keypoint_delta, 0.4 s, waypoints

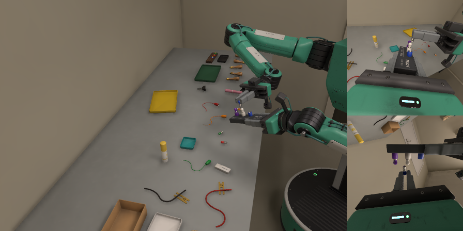R 208 568 939, -72 2 -69, 67 -21 -71, 9. L 241 608 868, -62 37 69, 75 0 67, 43. Camera 832, -4 55 83, 100 7 0

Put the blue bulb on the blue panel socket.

R499503498506499493494503506 L480512528493500493508500507
